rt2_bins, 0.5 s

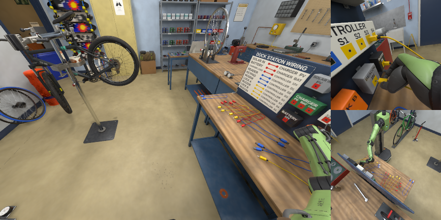R 233 -832 98, -3 -75 -66, -100 1 4, 2, tips 16 35 124, 16 58 125, 7 45 62, -10 44 55. Base. Head -8 39. Camera 135 -13 600, 76 -11 -63, -15 -99 0

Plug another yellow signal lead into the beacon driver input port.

0 127 125 129 129 126 127 255 130 137 122 130 120 122 128 128 128 128 128 129 128 128 128 128 128
